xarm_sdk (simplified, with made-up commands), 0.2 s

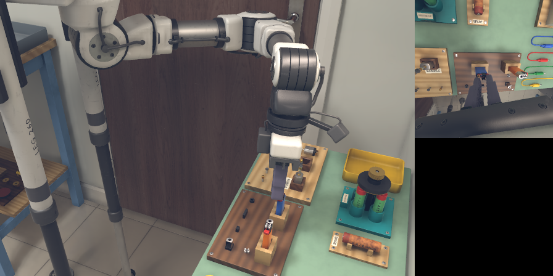R 638 -193 94, -2 -16 -99, 6 -99 15, 12. Camera 633 -784 606, -17 81 -57, 98 20 0
arm.set_servo_cartesian([638.3, -192.8, 93.5, 171.1, 1.7, 3.5])
arm.set_gripper_position(91)

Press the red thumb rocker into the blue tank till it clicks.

arm.set_servo_cartesian([638.3, -192.6, 92.4, 171.5, 2.2, 3.5])
